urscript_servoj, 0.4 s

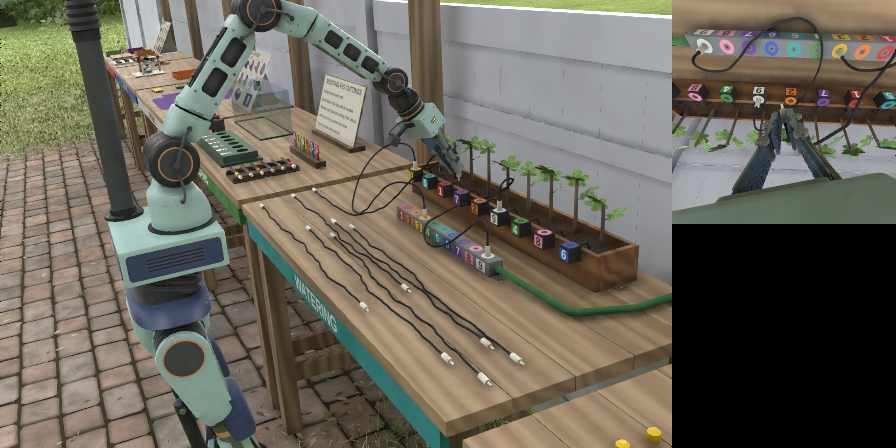R joints -1 34 -2 95 0 17 -17, 708 -14 1072, 56 -3 -83, -23 95 -19, 10. Torso joints 440. Base. Camera -160 -1485 1595, 32 88 -36, 92 -38 -9
servoj([-0.0103, 0.5862, -0.0319, 1.6614, -0.0057, 0.3004, -0.3016])
rq_move(236)
set_torso([0.440])
set_base([0.000, 0.000, 0.0000])

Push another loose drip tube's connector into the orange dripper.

servoj([-0.0190, 0.7104, -0.0272, 1.6196, 0.1194, 0.0947, -0.1556])
rq_move(255)
